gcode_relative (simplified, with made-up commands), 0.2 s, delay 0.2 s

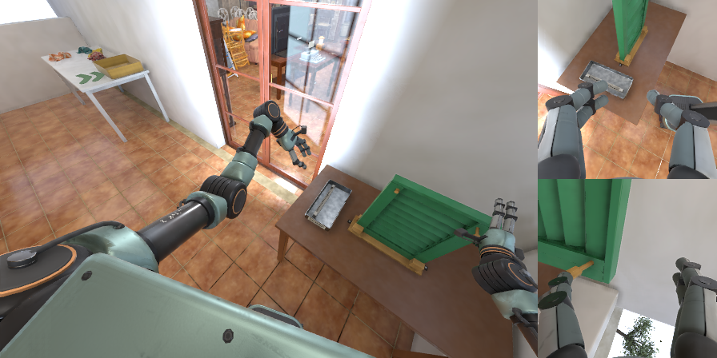R 575 -569 461, 87 -43 -22, 31 15 94, 126, tips 0 -85 141, 12 74 146, -12 73 147. L 664 37 485, 5 -65 -75, -100 -4 -4, 54, tips 0 36 145, 12 -35 146, -12 -35 146. Base. Head 17 50. Camera 124 22 980, 62 19 -77, 29 -96 0

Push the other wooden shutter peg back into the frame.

T1 G91 G1 X-0.3 Y-0.3 Z0.1 A0.0 B0.0 C0.0 S125.0
T1 M100 (thumb) 0.0 5.3 1.8
T2 G91 G1 X0.0 Y0.0 Z0.0 A0.0 B0.0 C0.0 S54.2
